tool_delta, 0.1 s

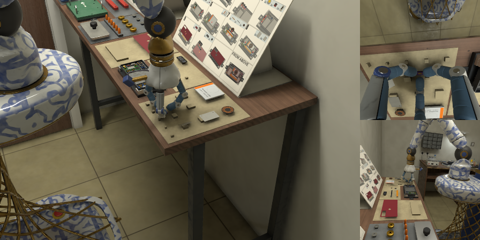R -51 628 883, 0 100 -1, 14 0 99, 15, tips 0 -16 133, 13 8 132, -13 8 132. Base. Camera 1436, -1 60 80, 100 2 0

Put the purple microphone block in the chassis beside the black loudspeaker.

R500500502500500501501t500499500i500500500m500500500 B500500500
